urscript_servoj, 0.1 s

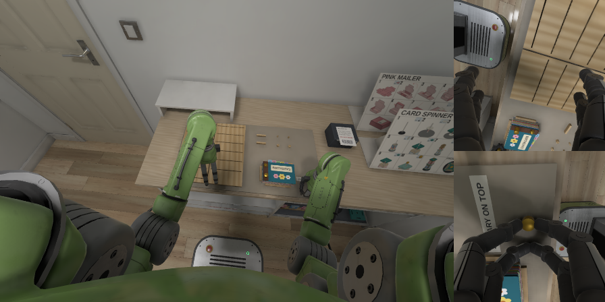R joints 21 -19 39 78 138 122 -63, 403 -324 25, 0 0 -100, -100 1 0, 12, tips 18 -15 146, 18 13 146, -18 6 146, -18 -5 145. L joints -14 -36 81 66 57 -144 -93, 415 111 167, 0 0 -100, 97 26 0, 126, tips 18 74 147, 18 -75 147, -18 -74 147, -18 74 147. Torso joints 765. Base. Camera 100 6 816, 51 5 -86, 10 -99 0
servoj([0.3744, -0.3322, 0.6880, 1.3666, 2.4089, 2.1264, -1.1015]) # right
rq_move(230) # right
set_thumb([0.018, -0.015, 0.146]) # right
set_index([0.018, 0.013, 0.146]) # right
set_middle([-0.018, 0.006, 0.146]) # right
set_ring([-0.018, -0.005, 0.145]) # right
servoj([-0.2527, -0.6262, 1.4203, 1.1460, 0.9969, -2.5147, -1.6309]) # left
rq_move(0) # left
set_thumb([0.018, 0.074, 0.147]) # left
set_index([0.018, -0.075, 0.147]) # left
set_middle([-0.018, -0.074, 0.147]) # left
set_ring([-0.018, 0.074, 0.147]) # left
set_torso([0.765])
set_base([0.000, 0.000, 0.0000])

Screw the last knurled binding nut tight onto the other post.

servoj([0.3749, -0.3407, 0.7048, 1.3737, 2.3952, 2.1507, -1.1162]) # right
rq_move(255) # right
set_thumb([0.018, -0.002, 0.140]) # right
set_index([0.018, -0.007, 0.136]) # right
set_middle([-0.018, -0.013, 0.135]) # right
set_ring([-0.018, 0.013, 0.135]) # right
set_index([0.018, -0.074, 0.147]) # left
